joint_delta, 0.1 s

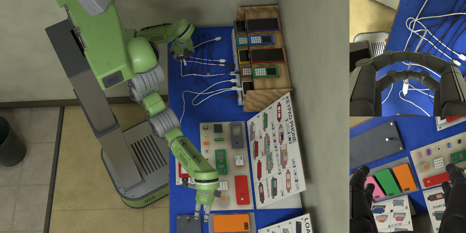R joints 88 -20 82 52 62 -151 -71, 98 -601 1007, 0 0 -100, 70 71 0, 126, tips 18 -74 147, 18 74 147, -18 74 147, -18 -74 147. L joints -31 -45 82 69 111 143 -35, 359 90 948, 3 22 -98, 99 -11 1, 0, tips 18 4 132, 18 -6 132, -18 -5 131, -18 7 132. Torso joints 787. Base. Camera -124 -968 2527, 17 44 -88, 88 -47 -6

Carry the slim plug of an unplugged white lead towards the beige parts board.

R500501500500500500500500i500500500m500500500r500500500 L408465442566548437504500t500481483i500529475m500528476r500472477 B500500500
